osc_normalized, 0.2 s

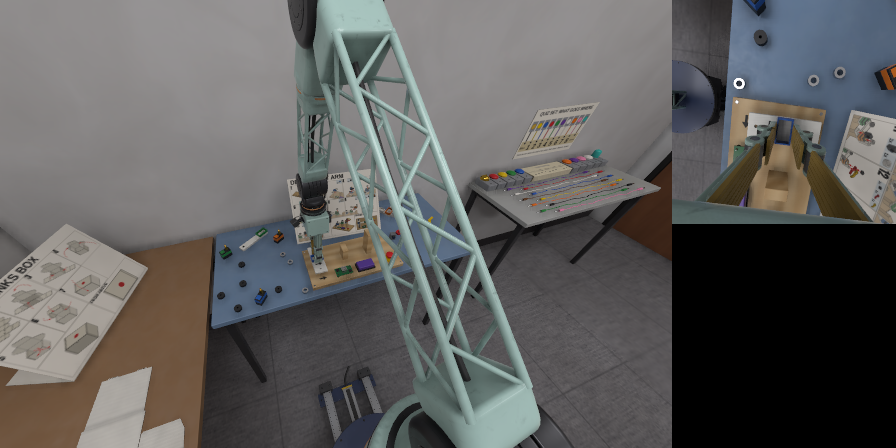R 716 52 72, 0 0 -100, 100 1 0, 29. Base. Camera 60 184 826, 71 -23 -66, -31 -95 0

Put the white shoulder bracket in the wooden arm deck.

[0.005, 0.002, -0.033, -0.006, -0.011, -0.013, 1.00, 0.000, 0.000, 0.000]
